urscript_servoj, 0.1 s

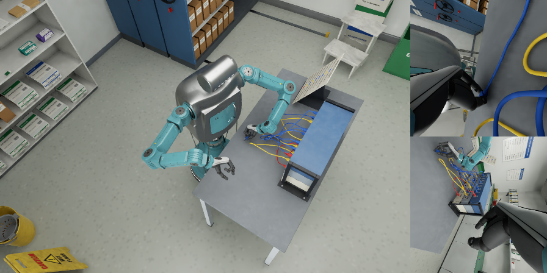R joints 100 70 -63 108 108 -64 -63, 515 -270 1190, 65 0 -76, 1 100 1, 14, tips 15 26 124, 15 68 126, 6 44 74. L joints 60 46 -87 114 104 -74 -133, 255 109 816, -2 -50 -87, 100 -4 0, 0, tips 15 -37 124, 17 -59 126, 6 -44 69. Torso joints 300. Base. Camera 969 -637 2526, -45 26 -85, 62 78 -9
servoj([1.7397, 1.2206, -1.1051, 1.8886, 1.8776, -1.1201, -1.0914]) # right
rq_move(217) # right
set_thumb([0.015, 0.026, 0.124]) # right
set_index([0.015, 0.068, 0.126]) # right
set_middle([0.006, 0.044, 0.074]) # right
servoj([1.0496, 0.8019, -1.5185, 1.9918, 1.8069, -1.2852, -2.3278]) # left
rq_move(255) # left
set_thumb([0.015, -0.037, 0.124]) # left
set_index([0.017, -0.059, 0.126]) # left
set_middle([0.006, -0.044, 0.069]) # left
set_torso([0.300])
set_base([0.000, 0.000, 0.0000])

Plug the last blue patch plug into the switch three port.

servoj([1.7403, 1.2193, -1.1053, 1.8880, 1.8769, -1.1206, -1.0906]) # right
set_thumb([0.016, 0.027, 0.124]) # right
set_index([0.015, 0.067, 0.125]) # right
servoj([1.0491, 0.8022, -1.5196, 1.9895, 1.8027, -1.2846, -2.3292]) # left
set_thumb([0.018, -0.065, 0.111]) # left
set_index([0.021, -0.031, 0.112]) # left
set_middle([0.006, -0.044, 0.065]) # left
set_base([0.000, 0.000, -0.0005])
